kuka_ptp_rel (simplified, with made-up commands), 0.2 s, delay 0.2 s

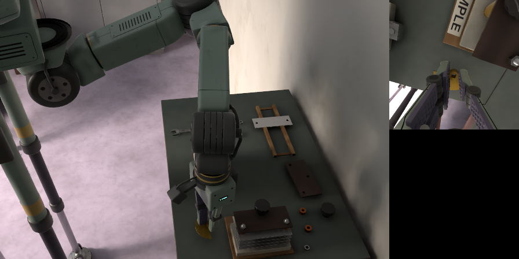R joints 1 108 90 114 73 83 61, 456 -381 833, 0 0 -100, 9 -100 0, 13. Torso joints 583. Base. Camera 259 -808 1528, 26 68 -69, 93 -36 -1

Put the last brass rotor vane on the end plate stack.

PTP_REL {A1 -3.13, A2 -0.89, A3 -2.55, A4 1.42, A5 -0.52, A6 1.87, A7 -16.73}
GRIP(9.6)
